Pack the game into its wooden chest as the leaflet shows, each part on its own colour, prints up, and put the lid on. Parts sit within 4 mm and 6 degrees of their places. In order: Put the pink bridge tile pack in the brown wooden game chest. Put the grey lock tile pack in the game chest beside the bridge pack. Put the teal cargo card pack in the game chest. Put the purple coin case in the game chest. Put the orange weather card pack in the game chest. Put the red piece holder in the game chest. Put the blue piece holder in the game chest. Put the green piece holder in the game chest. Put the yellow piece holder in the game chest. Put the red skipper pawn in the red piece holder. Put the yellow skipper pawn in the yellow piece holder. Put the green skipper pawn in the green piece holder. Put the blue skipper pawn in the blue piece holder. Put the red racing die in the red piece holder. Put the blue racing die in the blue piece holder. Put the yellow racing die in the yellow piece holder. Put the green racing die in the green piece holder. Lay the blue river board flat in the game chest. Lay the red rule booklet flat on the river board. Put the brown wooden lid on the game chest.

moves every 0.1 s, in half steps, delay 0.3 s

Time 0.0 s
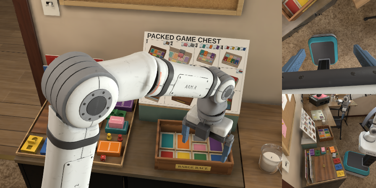C540 R543680397500600500581500441110e474582346

hold
B498500504
B493500515
B485500533
R496498499 B478499552
B472499568
B468499582
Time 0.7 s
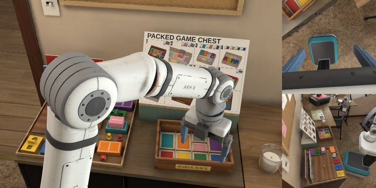C540 R541680397500600500581500442110e474582345

R500500500 B466499594
B465499604
R498500503 B466499610
R499500502500498500500 B468498610
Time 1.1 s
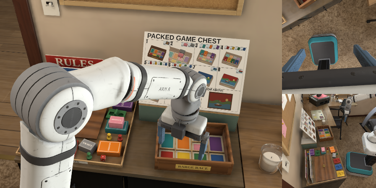C540 R524680397500600500588500453110e465582339

B473499602
B479499589
B484497570
R505500497 B491497548
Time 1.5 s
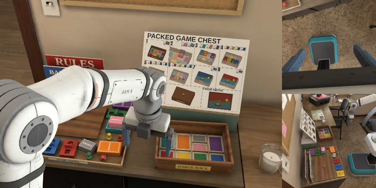C540 R500679398500600500596500471110e454582329

R504500498500502500500 B500498529
B508497516
B515497510
R503500500 B522497508
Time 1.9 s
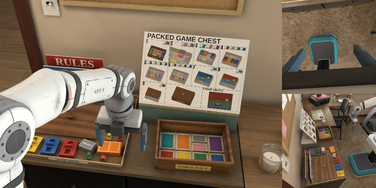C540 R484679401500600500599500484110e446582326

B529497508
B536497508
R502500501 B542498508
B546498508
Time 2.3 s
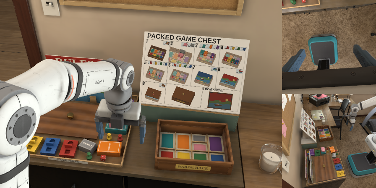C540 R484679409500600500599500484110e446582332

B550498509
B552499509
B552499509
B551499509
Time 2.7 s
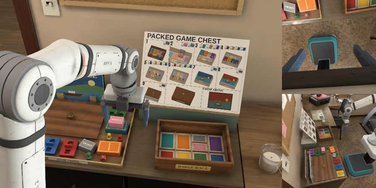C540 R487680427500600500599500484110e449582349

B550500509
B546500509
B541500509
B536500509
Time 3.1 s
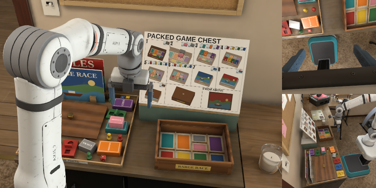C540 R491680449500600500599500484110e452582370

B530501509
B523501509
B515501509
hold
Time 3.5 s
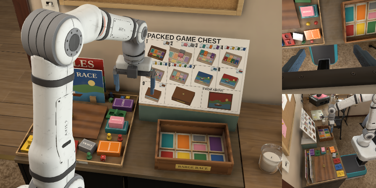C540 R493680465500600500599500484110e455582387

hold
hold
hold
hold
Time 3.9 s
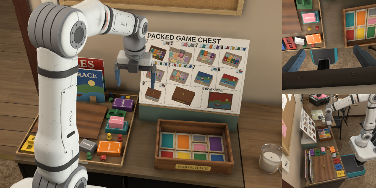C540 R494680471500600499599500484110e456582394

R500504500 B500500500
R500514497e500516500
R500532500e500534500
R500546500e500544500
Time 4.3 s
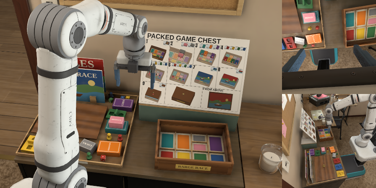C540 R493680471500600500599500485110e456582394

R500550500e500544503
R500546500e502542501
R500536500e500542497
R500518500e498528496
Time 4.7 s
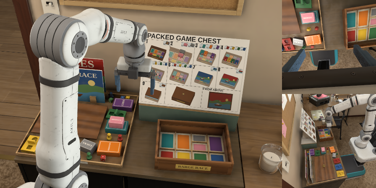C540 R493687471500600500599500485110e456588394

hold
R500498500
hold
hold
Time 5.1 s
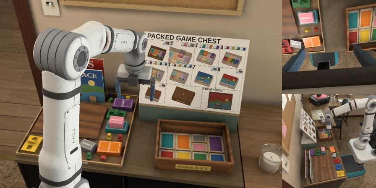C540 R493693471500600500599500485110e456596394

R487524513500500500464
R472548526
R459570539
R452580544
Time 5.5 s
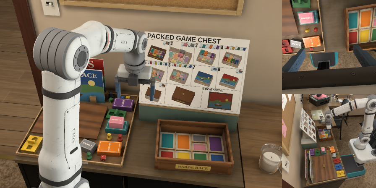C540 R493693471500600500599500485110e456596394

R450586547
R449588549
R450586547
R454584542
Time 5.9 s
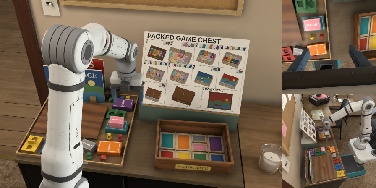C540 R485709479500600499599500485084e457599404

R464574533
R478560521
R490534510
hold
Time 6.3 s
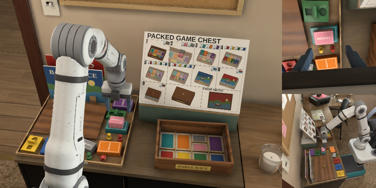C540 R475727489500600499599499485074e457606419

hold
hold
R498516499500502500500
R498532499
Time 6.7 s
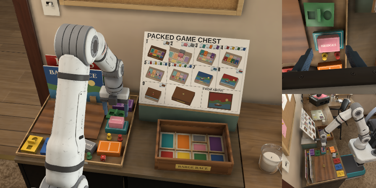C540 R473733491500600500599500485074e457609425

R498544499
R498542499
R498534499
R500524500
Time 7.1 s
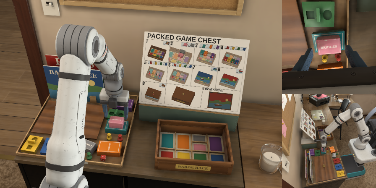C540 R472737491500600499599500484074e458611427

R500514500
hold
hold
R500498500502500501460
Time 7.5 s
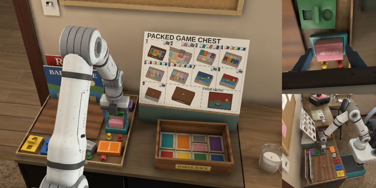C540 R472744490500600499599500484074e459614432

R500500500502500501460
R501500498500500500460
R501500498500500500460
R500498500500500500460
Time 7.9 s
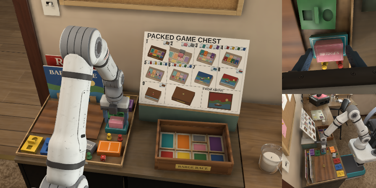C540 R472744490500600500599500484074e459614432

R500498500500500500490
R500496500500500500490
R501476498500500500490
R508454496
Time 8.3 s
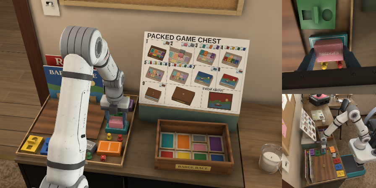C540 R472744490500600500599500484058e459614432

R537446489500498500500
R567452480
R590468474
R596482472498498499500
